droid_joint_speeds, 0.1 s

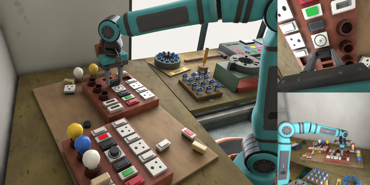R joints 30 7 100 0 72 42, 628 -331 78, 0 0 -100, 95 30 0, 47. Base. Camera 747 477 568, -23 -80 -56, -97 26 3

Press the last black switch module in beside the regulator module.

[0.00, 0.03, 0.08, 0.00, -0.11, 0.00, 0.68, 0.000, 0.000, 0.00]
